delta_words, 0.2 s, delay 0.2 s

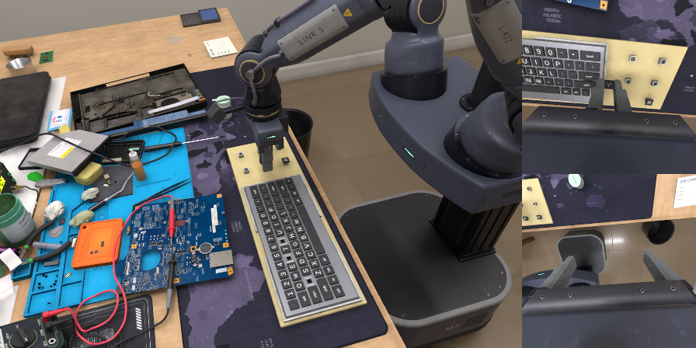R -6 291 968, 0 100 0, -26 0 97, 110. L -20 533 592, 0 100 0, -25 0 97, 14. Base. Camera 596, -4 69 72, 100 6 0

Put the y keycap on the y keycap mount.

R right 0 tipaway 0 L right 14 up 2 near 90 tipaway 0 close 14 B500500500
